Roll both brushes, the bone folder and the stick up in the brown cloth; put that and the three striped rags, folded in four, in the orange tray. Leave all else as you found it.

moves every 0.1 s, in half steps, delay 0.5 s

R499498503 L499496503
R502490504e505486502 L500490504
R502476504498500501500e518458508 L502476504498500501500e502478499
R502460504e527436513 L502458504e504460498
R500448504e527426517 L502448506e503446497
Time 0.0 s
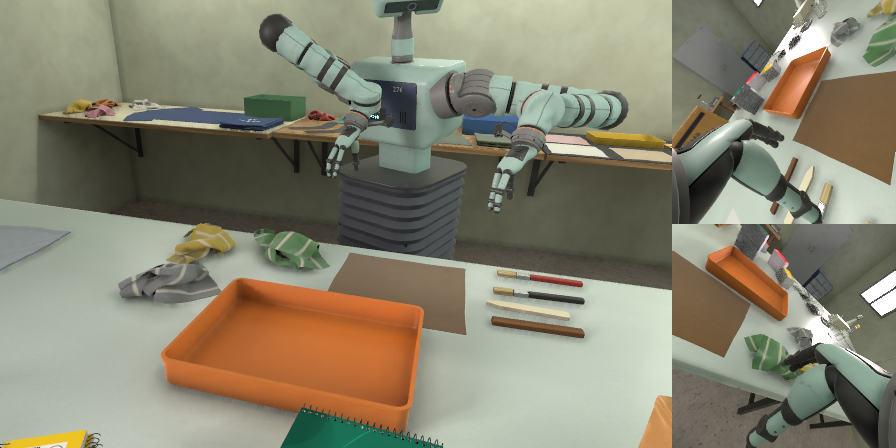C522 R506570527500600500437500423081t513490603i518589604m503590605e459488560 L585566461500600500563500577080t513510603i518411604m503410605e661525520

R500444504e524426521 L502442504e502442495
R499454503e518440517 L499452503e500450494
R498464501e513456510 L496464502e500460496
R498464501e514456507 L498464501e501460497
R499464503e516452508 L501464502e501454497
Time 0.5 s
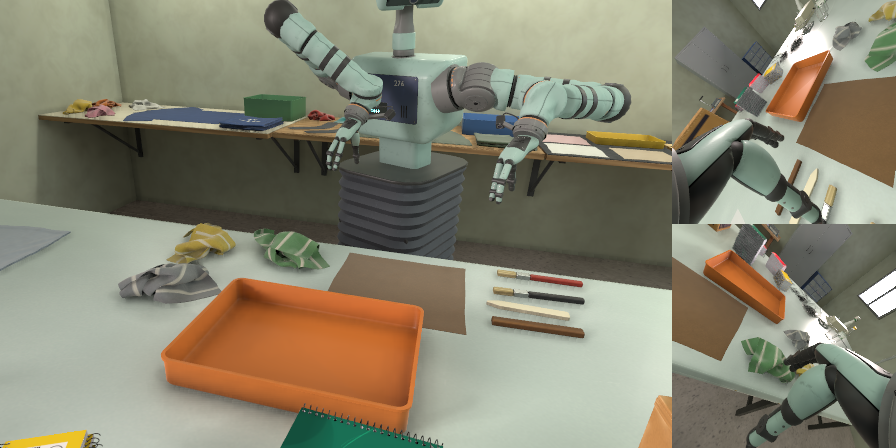C522 R506564527500600499437499423081t513490603i518589604m503590605e462479562 L585560461499600499563501577080t513510603i518411604m503410605e662521520

R499472503e517458504 L500472504e500460496
Re513474499 L499486503500500500500e498476496
R499496503502500499500 Le496492495
hold
hold
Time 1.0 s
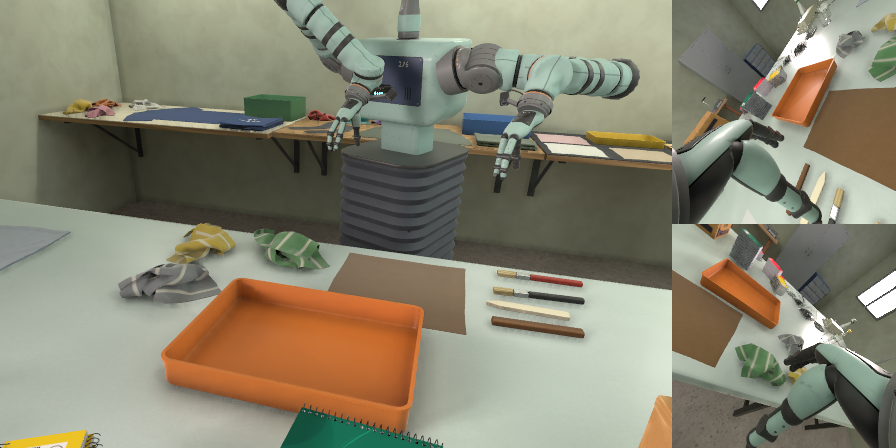C522 R506552527500600500437500423081t513490603i518589604m503590605e467463567 L585548461499600499563501577080t513510603i518411604m503410605e662507519

hold
L500494506500500500500
B503502507
B510507521
B517512537
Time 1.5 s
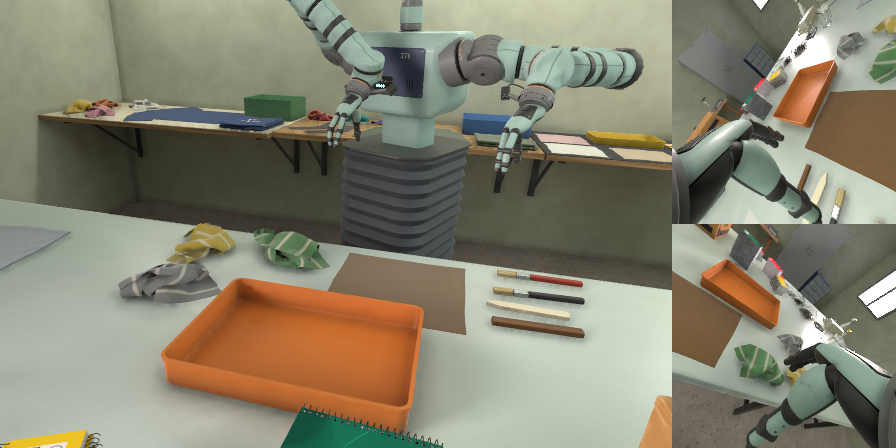C522 R506550527500600501437501423081t513490603i518589604m503590605e469457567 L585546461500600500563500577080t513510603i518411604m503410605e662501518

R499500492500500500500 L501502491 B522516550
R501500491 B526520559
B529523566
B530523569
B530522567
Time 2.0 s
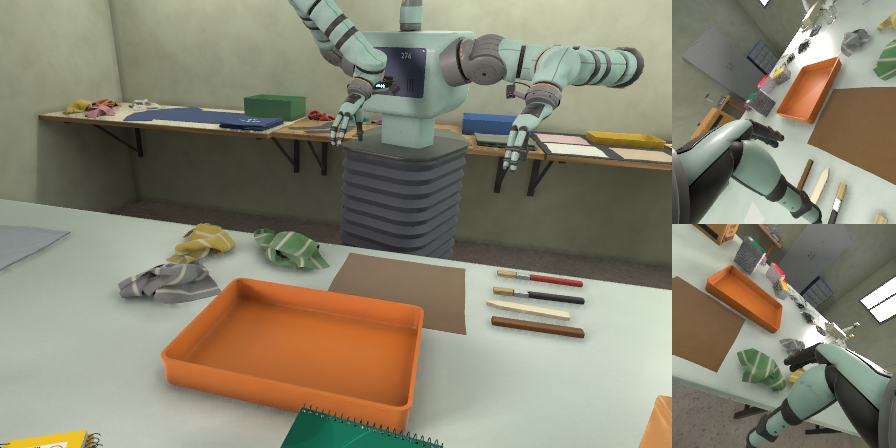C522 R509550523500600500440500420081t513490603i518589604m503590605e470457562 L591545461500600499560501580080t513510603i518411604m503410605e664501519

B527520560
B523517551
B517513539
B511508523
B504503509
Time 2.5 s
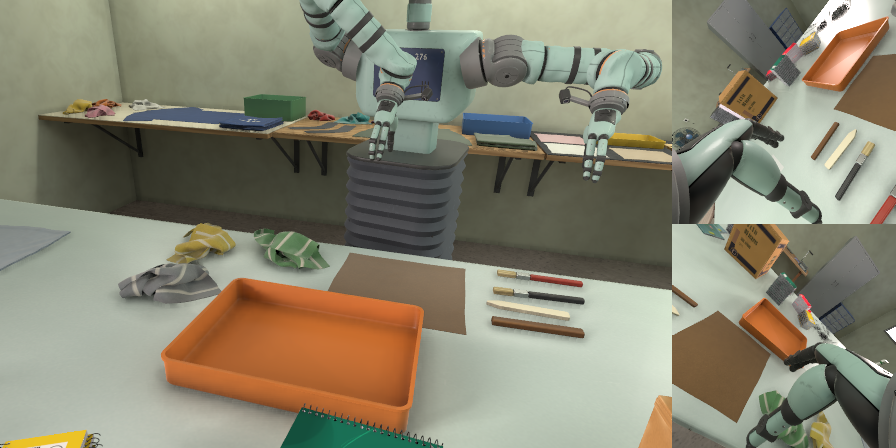C522 R529550493500600500461500408081t513490603i518589604m503590605e481457526 L623546452500600500539500592080t513510603i518411604m503410605e680502529

R494496507
hold
hold
hold
hold
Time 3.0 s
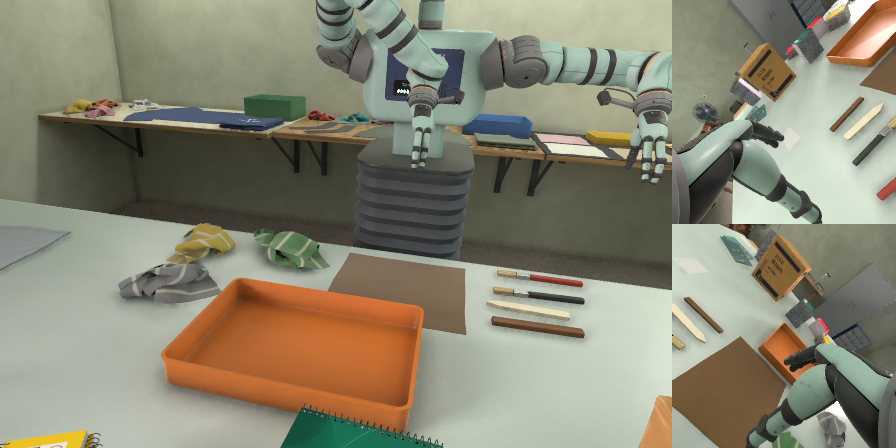C522 R545550479500600500475500403081t513490603i518589604m503590605e494457501 L644546452500600500525500597080t513510603i518411604m503410605e690502538

hold
hold
hold
hold
R502500506503500497500
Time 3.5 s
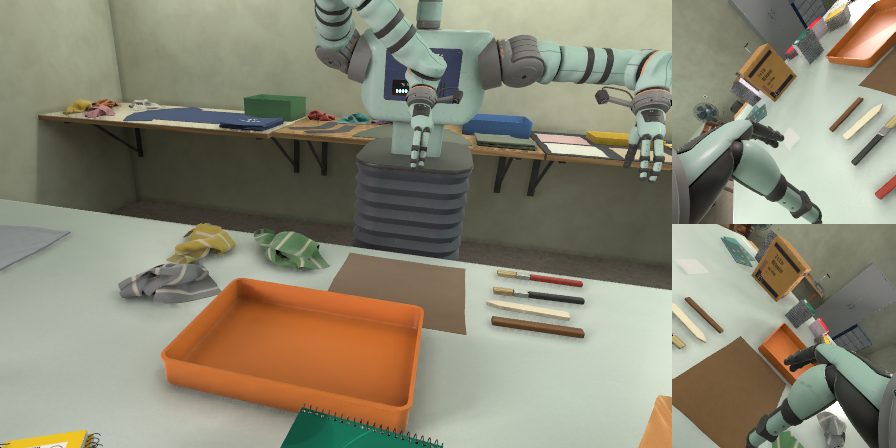C522 R544550480500600500475500403081t513490603i518589604m503590605e494457501 L644546453500600500525500597080t513510603i518411604m503410605e690501538

R511506511508502492500
R520510518514506486500
R529514529519508479500
R539514536526510474500
R548512543534512467500
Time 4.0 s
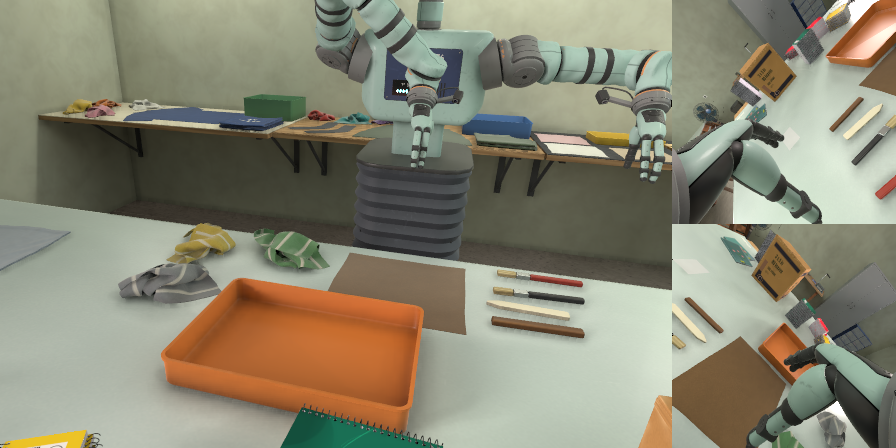C522 R545550480500600500475501403081t513490603i518589604m503590605e494457501 L644546453500600500525500597080t513510603i518411604m503410605e690502538

R556506546540516460500e459576478
R560496547544520454500e451588481
R562482541550524447500e445600488
R563466532554528441500e442610496
R558450519558534437500e444618506
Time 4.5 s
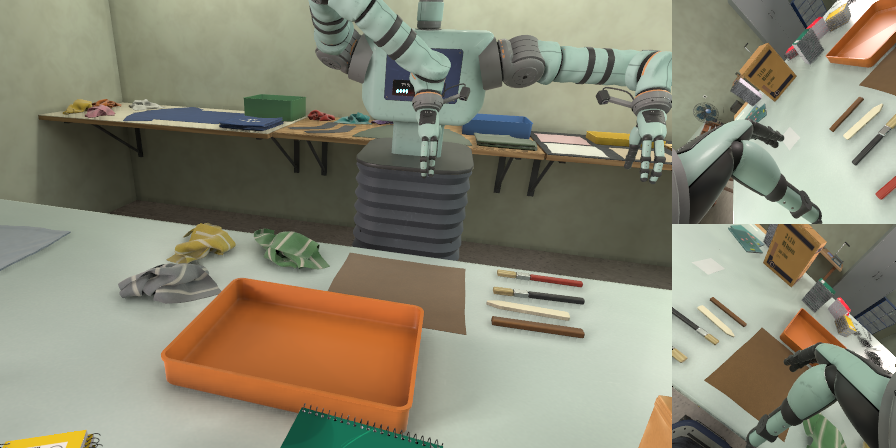C522 R554554487519596518470523407081t513490603i518589604m503590605e491464497 L644546453500600500525500597080t513510603i518411604m503410605e690502538

R546436501563540433500e439624519
R528422478569546426500e441634535
R508408458578554420500e437638552
R480392435595566409500e440636570
R446382412616576398500e444628586
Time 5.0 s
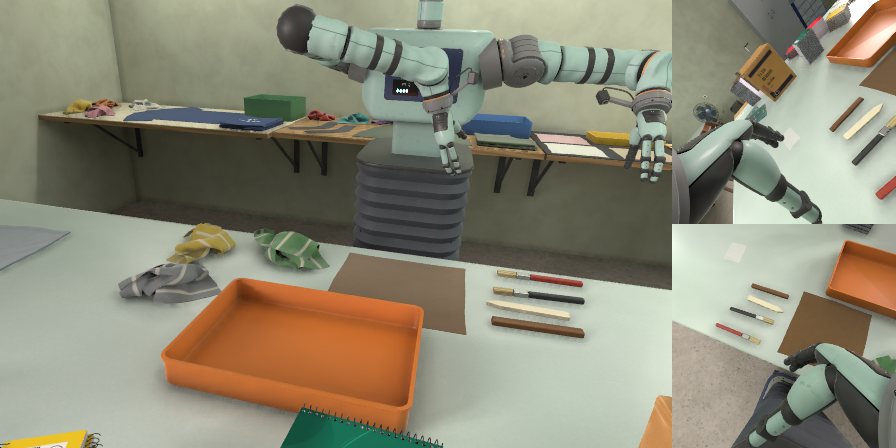C522 R572549498565560546476574437081t513490603i518589604m503590605e478488494 L644546453500600500525500597080t513510603i518411604m503410605e690501538

R412394396628576395500e453608591
R383426388633570398500e461590590
R361466388631562398500e470576586
R343510398628558400500e476568588
R333554415624558401500e480560588
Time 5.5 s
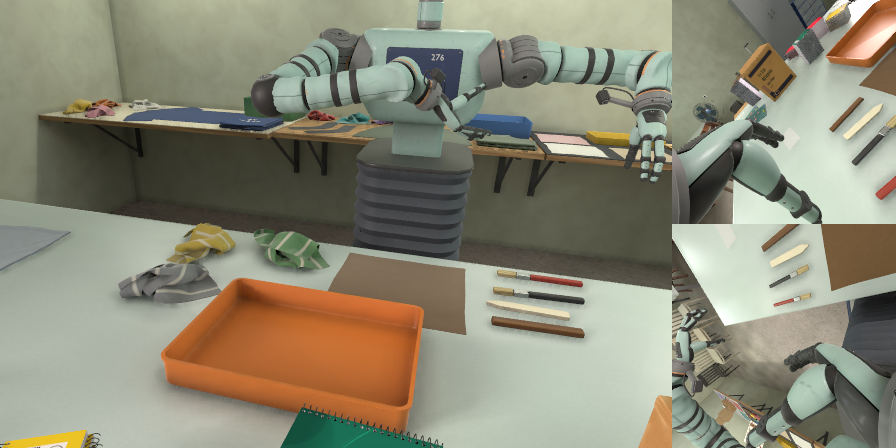C522 R576521486594469509531595509081t513490603i518589604m503590605e462522504 L644546453500600500525500597080t513510603i518411604m503410605e690502538

R332590439617558402500e484550587
R340620469613558406500e487542585
R354638502604558412500e491534584
R371644534595560420500e492528579
R390640558587560432500e494520574
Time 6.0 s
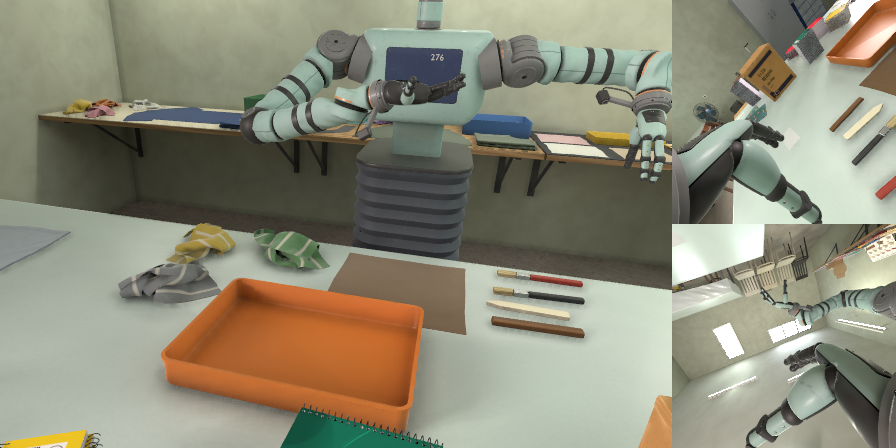C522 R538511452523466409596490527081t513490603i518589604m503590605e450543527 L644546453500600500525500597080t513510603i518411604m503410605e690502538

R408630577578556442500e496514569
R427614586569554452500e497508562
R442598591562550461500e498506553
R453578591554544469500e497504546
R463562584547536477500e497502540
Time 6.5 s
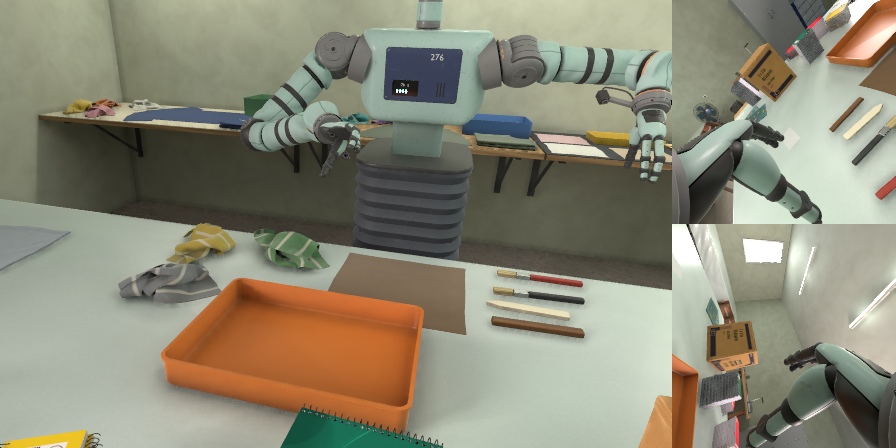C522 R500545449484555418556436447081t513490603i518589604m503590605e446553550 L644546453500600500525500597080t513510603i518411604m503410605e690502538

R472546574539530484500e498498533
R479532560530524490500e499498524
R486520545521516493500
R492512527514510497500
R496504512
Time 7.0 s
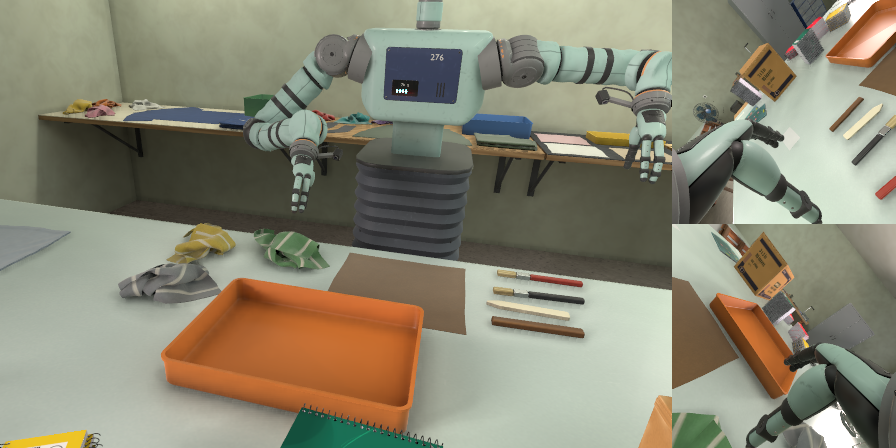C522 R481578476494597478492478403081t513490603i518589604m503590605e444555567 L644546453500600500525500597080t513510603i518411604m503410605e690502538

hold
hold
hold
hold
R499496503
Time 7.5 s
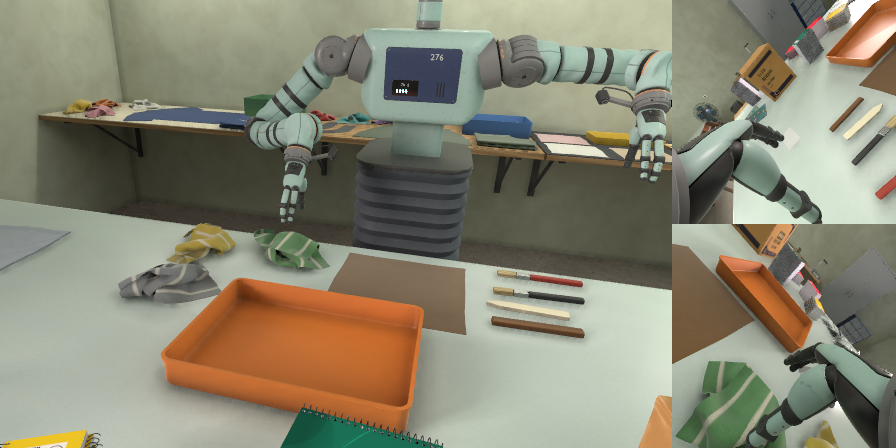C522 R477586489500600499475499403081t513490603i518589604m503590605e444554574 L644546453500600500525500597080t513510603i518411604m503410605e690502538

R500494504
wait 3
L499502503
L502516504502498499500
Re500500500 L502538506503494497500e499524498
L499564509503490497500e497542499
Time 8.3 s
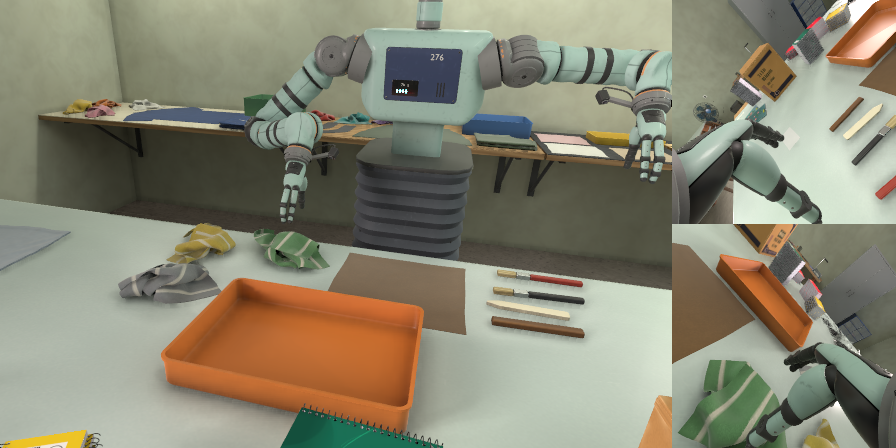C522 R477586489499600500475500403081t513490603i518589604m503590605e444554574 L644546453500600500525500597080t513510603i518411604m503410605e690502538

L490584513503490497500e497548497
L477596518503492497500e492556492
L462602522503496497500
L444600527e485566485
L428590530498502501500e479568481
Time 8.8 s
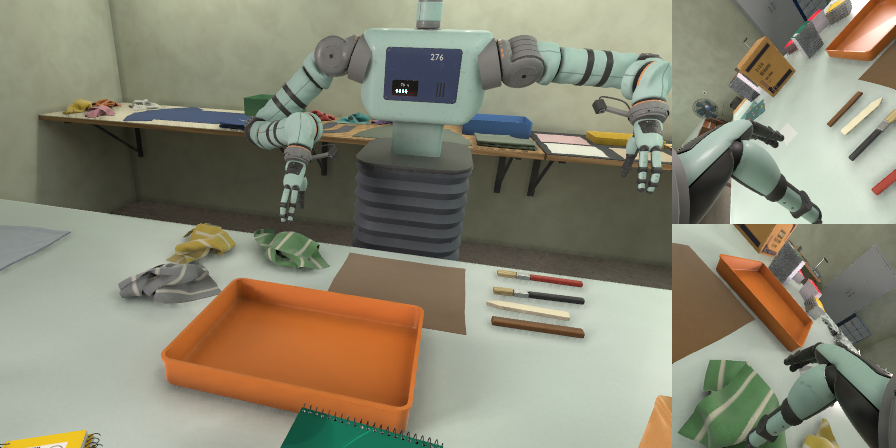C522 R477586489499600500475500403081t513490603i518589604m503590605e444554574 L644553454501600501522498598080t513510603i518411604m503410605e690504537

L420576531497506503500e479560481
L420560531495510504500e479550481
L430542529495510504500e482536482
L446526522496508506500e488524486
L469512515e492512492
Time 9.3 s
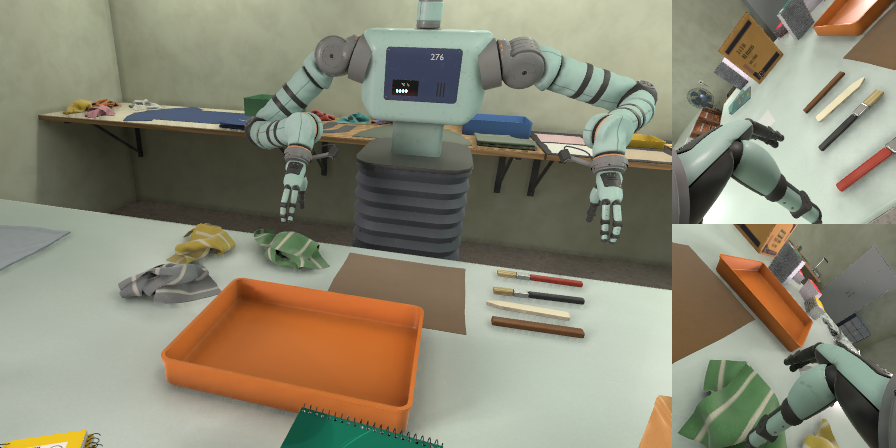C522 R477586489499600500475500403081t513490603i518589604m503590605e444554574 L634581459504600504517495598080t513510603i518411604m503410605e687520534

L488504507
hold
hold
hold
hold
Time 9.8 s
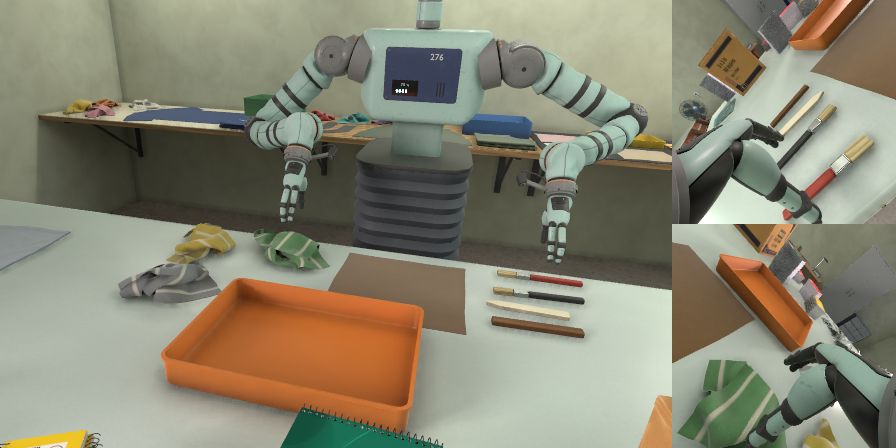C522 R477586489500600500475500403081t513490603i518589604m503590605e444554574 L616594466500600500524500597080t513510603i518411604m503410605e682533529

L501496502
L501494502
L501492502
hold
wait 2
L499500503t500495501i500505501m500506500
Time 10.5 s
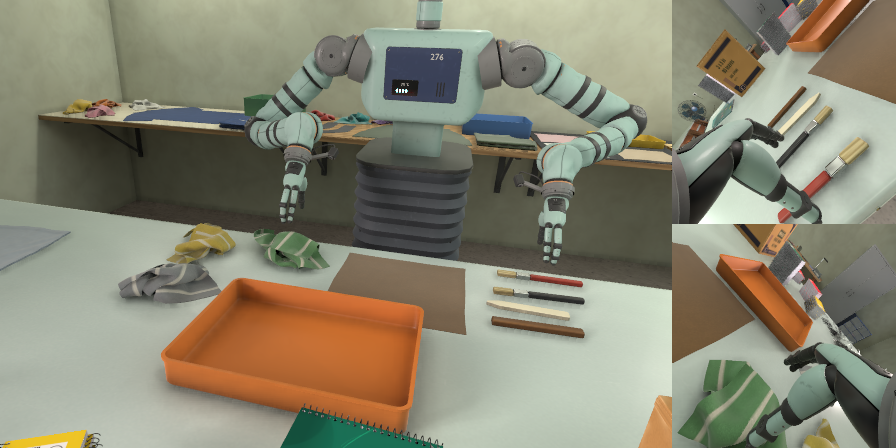C522 R477586489500600500475500403081t513490603i518589604m503590605e444554574 L615595466500600500524500597080t513510603i518411604m503410605e681534529

L499504503t500489501i500511501m500511500
L501504502t500489501i500512501m500512500
L501506502t500488500i500511500m500512500
L501508502t500489500i500511500m500512500
L501510502t500488500i500511500m500512500
L501510502500502500500t500488500i500511500m500512500
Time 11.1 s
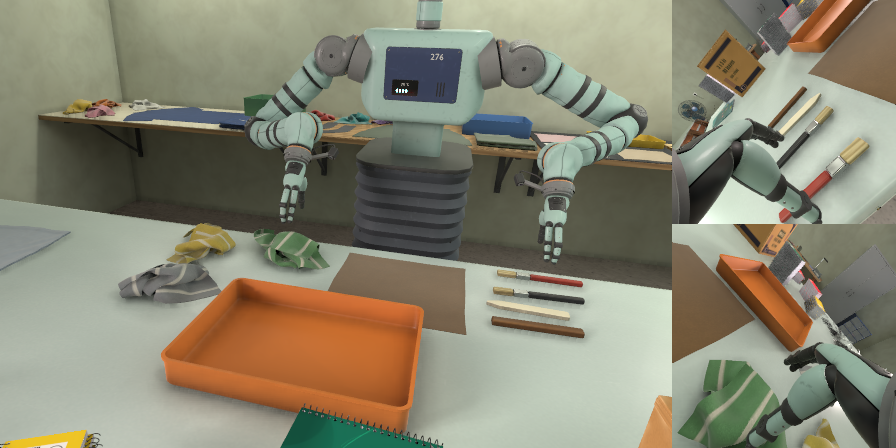C522 R477586489499600500475500403081t513490603i518589604m503590605e444554574 L615594466500600500524500597080t513509604i518412605m503412605e681533529

L501512502t500497500i500504500m500501500
L501512502t501489498i500507499m500504499
L501512502t500500499i500503500m500503500
L499512503t500497500i500503500m500505500
L501514502t500490498i500508498m500503499
